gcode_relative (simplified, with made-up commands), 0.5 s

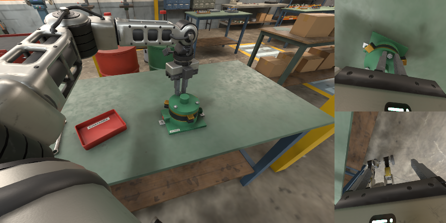R 341 -215 1067, 0 0 -100, 0 -100 0, 110. L 514 257 962, 0 0 -100, 88 -47 0, 20. Base. Head 34 43. Camera 109 46 1272, 61 41 -68, 56 -83 0

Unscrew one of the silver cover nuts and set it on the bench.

T2 G91 G1 X0.0 Y-0.1 Z-0.5 A0.1 B0.5 C-62.6 S20.3
